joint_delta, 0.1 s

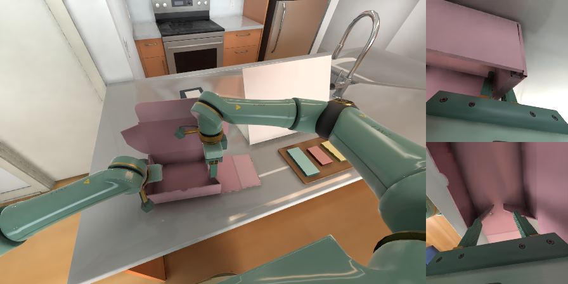R joints 76 33 -81 106 -141 114 133, 424 -120 79, -3 0 -100, 99 -15 -3, 69. L joints 61 30 -82 112 59 -98 -78, 479 81 31, 54 -7 -84, 14 99 0, 16. Torso joints 388. Base. Camera 123 -25 521, 65 -22 -73, -32 -95 0

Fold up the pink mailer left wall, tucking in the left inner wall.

R515500502501510514493501 L492500495500467509507490 B500500500
